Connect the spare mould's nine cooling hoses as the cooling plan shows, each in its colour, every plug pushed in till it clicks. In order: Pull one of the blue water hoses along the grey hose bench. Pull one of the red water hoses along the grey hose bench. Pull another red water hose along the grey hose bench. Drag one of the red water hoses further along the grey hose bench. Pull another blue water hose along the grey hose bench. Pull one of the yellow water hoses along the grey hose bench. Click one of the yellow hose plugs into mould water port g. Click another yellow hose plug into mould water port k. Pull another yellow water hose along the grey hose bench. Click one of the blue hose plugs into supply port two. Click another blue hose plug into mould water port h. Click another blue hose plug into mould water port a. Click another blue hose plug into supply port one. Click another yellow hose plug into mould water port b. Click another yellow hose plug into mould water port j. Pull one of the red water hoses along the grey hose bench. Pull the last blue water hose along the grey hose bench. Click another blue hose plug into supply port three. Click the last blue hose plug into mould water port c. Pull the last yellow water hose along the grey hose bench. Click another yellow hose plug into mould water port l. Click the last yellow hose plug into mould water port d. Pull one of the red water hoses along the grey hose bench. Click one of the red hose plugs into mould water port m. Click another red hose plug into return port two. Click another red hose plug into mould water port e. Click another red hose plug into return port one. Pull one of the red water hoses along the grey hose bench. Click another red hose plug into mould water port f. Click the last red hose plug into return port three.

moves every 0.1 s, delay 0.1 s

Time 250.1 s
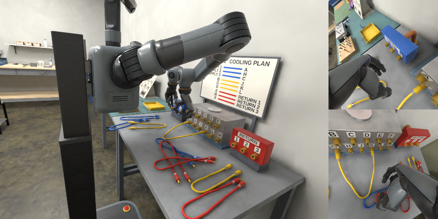C517 R523570466454587518584549477013t517525607i526566608m506544575r487540567e546476392 L519571526524592468538461416047t517485624i526421625m506421625r487459566e440485554

R481511547498488489500t500501500i500502501m500500501r500500501 L483487521487503496500
R483513547499488489500t500500501m500500501r500500501 L481487519486503496500
R485515546499488488500 L479487517485503496500
R488518546498487487500 L477487513484502496500
R492521546498487487500 L475487509484502496500
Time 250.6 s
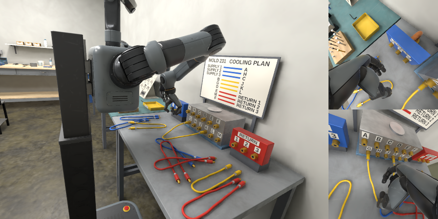C517 R512578491471596506596529497012t517526608i526567609m506544575r487540567e537480426 L508564535530577444530437428047t517485624i526421625m506421625r487459566e414485554

R496524544499487488500 L473487505484503496500
R499527540499487488500 L473487500484503496500
R502529533499487488500 L475487498485502497500
R503528525500488489500 L478488498487502497500
R503520515501491492500 L485491500491502498500
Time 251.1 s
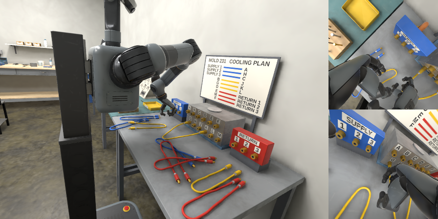C517 R510593513493600499598507520012t517526608i526567609m506544575r487540567e522492446 L494556535533556424521417449047t517485624i526421625m506421625r487459566e396485547

R502512506501494495500 L492495501495501499500
R503506501501497497500 L498498501
L500499500
hold
hold
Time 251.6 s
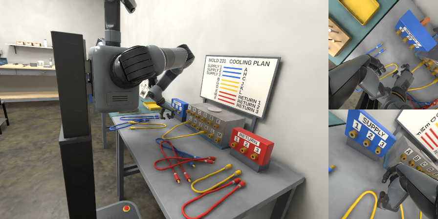C517 R511598516500600500596500528012t517526608i526567609m506544575r487540567e520493449 L491554535533550420519413454047t517485624i526421625m506421625r487459566e394485546

R499505501
R498512501
R497520502e503524500
R497525503e507535498
R498523501e506532496
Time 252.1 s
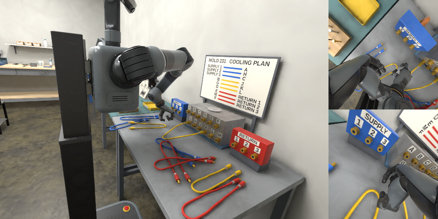C517 R510604517500600500596500528012t517526608i526567609m506544575r487540567e521503449 L491554535533550420519413454047t517485624i526421625m506421625r487459566e394485546

R500518500e504524496 Le500501500
R500513500e502518497
R499510500e501512497
R499506499
R500504499
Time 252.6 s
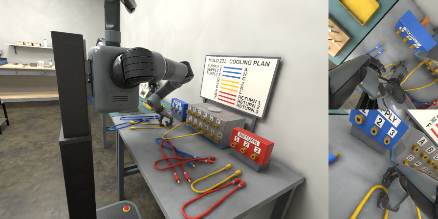C517 R510611517500600500596500528012t517527607i526567608m506544575r487540567e522512447 L491553535533550420519413454047t517485624i526421625m506421625r487459566e394485546

Rt500499501
hold
Rt500502501i500498501
Rt500504501i500496501
Re502507497
Ri500496501
Ri500496500
